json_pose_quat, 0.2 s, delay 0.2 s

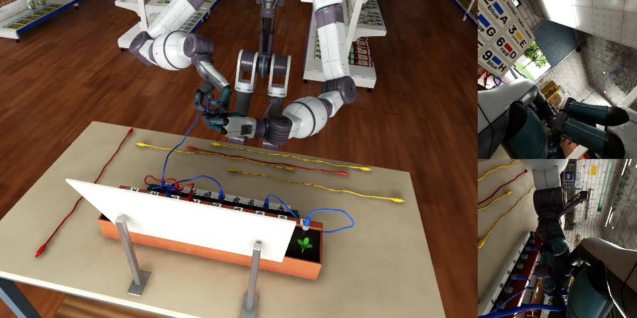R 707 -85 242, 84 -14 -52, 21 97 7, 1, tips 24 39 133, 30 66 136, 9 54 90. L 698 -95 227, -26 -97 0, -94 25 -25, 0, tips 23 -45 133, 27 -70 136, 9 -55 79. Base. Camera 1590 176 861, -74 -13 -66, -20 98 4
{"right": {"position": [0.707, -0.085, 0.242], "rotation": [0.488, 0.111, 0.866, -0.019], "gripper": 0.001, "thumb": [0.024, 0.039, 0.133], "index": [0.030, 0.066, 0.136], "middle": [0.009, 0.054, 0.090]}, "left": {"position": [0.698, -0.095, 0.227], "rotation": [0.502, 0.356, -0.611, 0.497], "gripper": 0.000, "thumb": [0.023, -0.045, 0.133], "index": [0.027, -0.070, 0.136], "middle": [0.009, -0.055, 0.079]}, "base": [0.000, 0.000, 0.000]}

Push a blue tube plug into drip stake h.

{"right": {"position": [0.707, -0.086, 0.241], "rotation": [0.488, 0.110, 0.866, -0.021], "gripper": 0.000, "thumb": [0.026, 0.056, 0.126], "index": [0.030, 0.051, 0.127], "middle": [0.009, 0.055, 0.085]}, "left": {"position": [0.698, -0.094, 0.228], "rotation": [0.502, 0.357, -0.611, 0.497], "thumb": [0.026, -0.058, 0.126], "index": [0.029, -0.057, 0.128]}}
